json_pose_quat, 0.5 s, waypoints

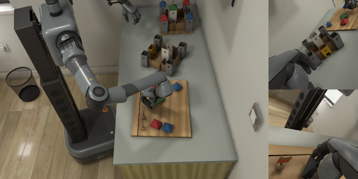R 396 -385 68, 0 0 -100, -48 88 0, 50, tips 16 13 124, 27 79 125, 6 80 125, -13 42 57. L 488 231 192, 1 0 -100, -67 74 0, 45, tips 17 -16 123, 26 -78 124, 6 -78 124, -15 -78 121. Base. Camera 155 -1202 1232, 13 63 -77, 95 -29 -8
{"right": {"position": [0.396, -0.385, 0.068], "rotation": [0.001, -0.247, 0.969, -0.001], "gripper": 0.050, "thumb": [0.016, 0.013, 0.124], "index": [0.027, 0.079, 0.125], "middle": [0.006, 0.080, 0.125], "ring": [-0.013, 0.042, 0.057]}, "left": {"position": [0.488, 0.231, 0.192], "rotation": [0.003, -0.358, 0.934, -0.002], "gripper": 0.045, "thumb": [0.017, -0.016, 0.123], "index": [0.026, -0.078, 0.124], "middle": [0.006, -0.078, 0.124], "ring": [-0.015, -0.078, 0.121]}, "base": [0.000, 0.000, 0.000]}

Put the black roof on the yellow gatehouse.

{"right": {"position": [0.460, -0.220, 0.118], "rotation": [0.002, 0.014, 1.000, -0.002], "gripper": 0.035, "thumb": [0.017, 0.024, 0.123], "index": [0.026, 0.073, 0.124], "middle": [0.006, 0.074, 0.124]}, "left": {"gripper": 0.046, "ring": [-0.016, -0.079, 0.121]}}
